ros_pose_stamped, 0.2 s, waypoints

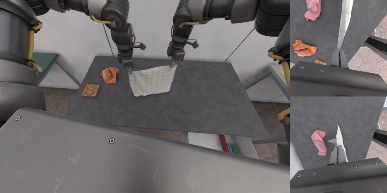R 599 -48 1108, -1 1 -100, -93 -37 0, 2. L 496 185 1107, 0 -1 -100, -93 -38 0, 2. Base. Head 12 60. Camera 115 14 1523, 49 10 -87, 21 -98 0
right_pose: {position: {x: 0.5987, y: -0.0485, z: 1.1076}, orientation: {x: -0.828, y: 0.560, z: 0.005, w: 0.000}}
right_gripper: {position: 0.0022}
left_pose: {position: {x: 0.4956, y: 0.1846, z: 1.1074}, orientation: {x: 0.830, y: -0.557, z: 0.002, w: 0.003}}
left_gripper: {position: 0.0023}
base: {forward: 0.0000, left: 0.0000, turn_left: 0.000}
head: {pan: 0.210, tilt: 1.048}

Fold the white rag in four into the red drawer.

right_pose: {position: {x: 0.6256, y: -0.0345, z: 1.1084}, orientation: {x: -0.868, y: 0.497, z: 0.002, w: 0.003}}
right_gripper: {position: 0.0002}
left_pose: {position: {x: 0.4874, y: 0.1809, z: 1.1082}, orientation: {x: 0.869, y: -0.494, z: 0.002, w: 0.003}}
left_gripper: {position: 0.0004}
